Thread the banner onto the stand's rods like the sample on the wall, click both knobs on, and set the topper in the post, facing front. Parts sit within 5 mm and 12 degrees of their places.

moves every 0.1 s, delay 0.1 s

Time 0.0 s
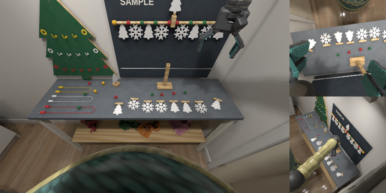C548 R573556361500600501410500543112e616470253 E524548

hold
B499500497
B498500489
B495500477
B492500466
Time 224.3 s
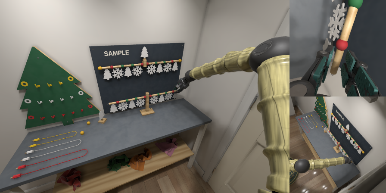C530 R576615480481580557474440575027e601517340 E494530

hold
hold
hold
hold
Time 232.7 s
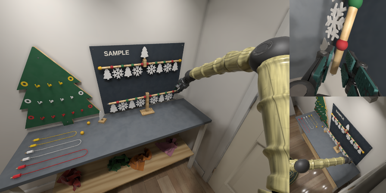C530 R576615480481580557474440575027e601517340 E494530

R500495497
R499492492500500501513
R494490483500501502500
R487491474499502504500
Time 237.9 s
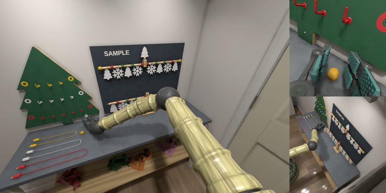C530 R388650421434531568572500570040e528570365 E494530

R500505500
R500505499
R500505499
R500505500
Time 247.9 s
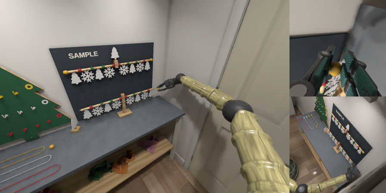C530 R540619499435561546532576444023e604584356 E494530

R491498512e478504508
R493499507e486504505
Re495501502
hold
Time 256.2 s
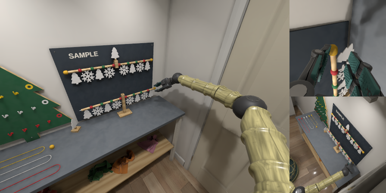C530 R531614486439561551502565424040e620571348 E494530

R489501475484520512500e512476490
R490501475483520512500
R489501476483520512500
R489501476483520512500
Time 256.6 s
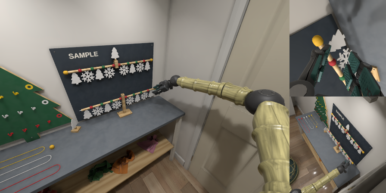C530 R526616475444562554466542416040e623559344 E494530

R489501476484520512500
R490501476484520512500
R489501475483520512500
R489502475482520512500e488464494
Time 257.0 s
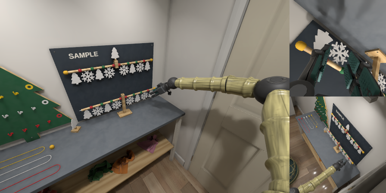C530 R522616465448565556435512425040e621542341 E494530

R488502474482521512500e485464494
R488502474482522513500
R488501473483522514500
R488501473484521516500
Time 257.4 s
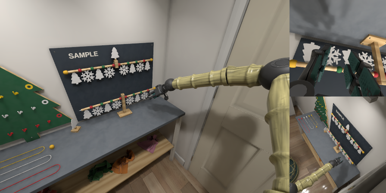C530 R517617453452569554416480451040e613525338 E494530

R487501473485520517500
R487502473486520519500
R487502472487520521500
R487501472487520522500
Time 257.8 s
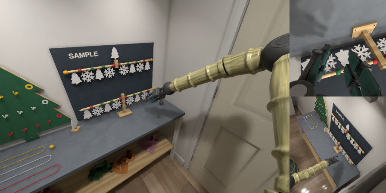C530 R511618441449566555416448485040e599507334 E494530

R488501472487520522500
R489502473488520522500
R488502473488521521500
R487502473488521521500
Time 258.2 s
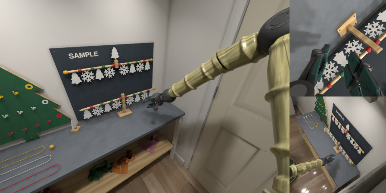C530 R506619429445558561440422520040e588497330 E494530

R487502473488520522500
R489502473488520522500
R489502473488520522500
R487501472489520522500e497501502
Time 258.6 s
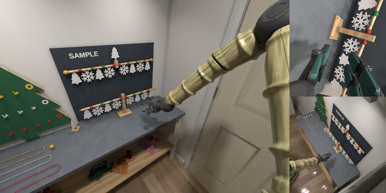C530 R500620417447551568480415548040e585495329 E494530

R487502473489520521500
R489502476490518519500
R492502479491515517500
R494501485493511513500
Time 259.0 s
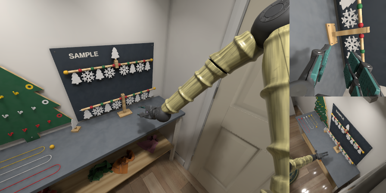C530 R496620406453546575523424561040e586497331 E494530

R495500491496507508500
R497500496
hold
hold
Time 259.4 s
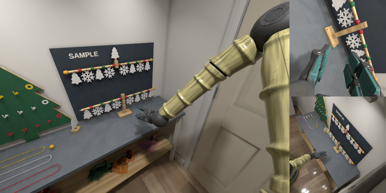C530 R494621403455545577536430562040e587499332 E494530

hold
B500500503
B500500511
B500500523
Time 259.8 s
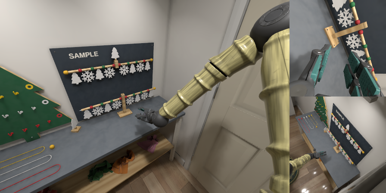C530 R494621403455545577535430562040e586499333 E494530

R498500500 B500500535
B500500545
R498500500 B500500554
B500500562
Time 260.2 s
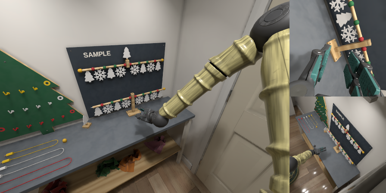C530 R494621403455545577535430562040e584499334 E494530

B500500569
R498500500 B500500573
B500500575
B500500576
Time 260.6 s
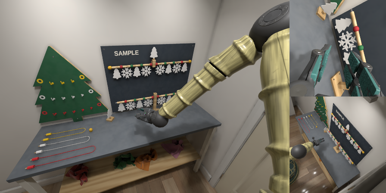C530 R493621403455545577535430562040e582499335 E494530

R500499499 B500500575
B500500571
B500500565
B500500558
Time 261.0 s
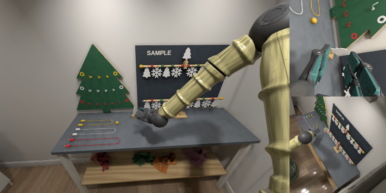C530 R493621403455545577535430562040e583498334 E494530

R501500500 B500500550
B500500540
R501499499 B500500528
R501499499 B500500517
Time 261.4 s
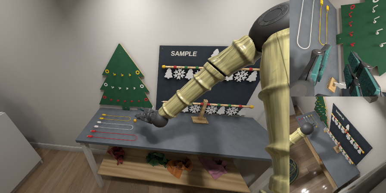C530 R493621403455545577535430562040e585498333 E494530

R502499500
R502500500
hold
hold
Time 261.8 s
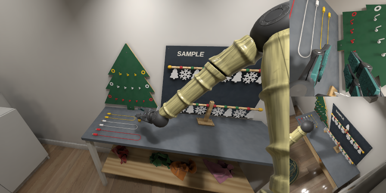C530 R494621403455545577535430562040e587499332 E494530

hold
R499502502500502502500
R499504505499505505500
R498508510498508510500
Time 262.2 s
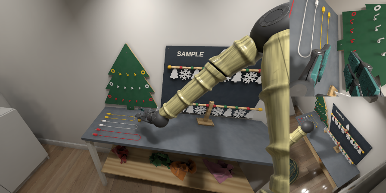C530 R494621403456544578538431561040e587501334 E494530

R496511514497511515500
R495515519496515519500
R495517521496518521500e508545527
R495518522496518522500e505548526
